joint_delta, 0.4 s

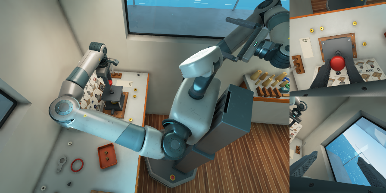R joints 36 135 103 135 142 -114 56, 55 -267 1406, 95 -30 -8, -17 -72 67, 128. L joints 108 17 -89 96 -73 94 -79, 562 10 1077, 0 0 -100, -37 93 0, 42. Torso joints 662. Base. Camera 86 430 1783, 26 -50 -82, -89 -45 0

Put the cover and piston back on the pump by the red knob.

L471503485521469476511490 B500500500
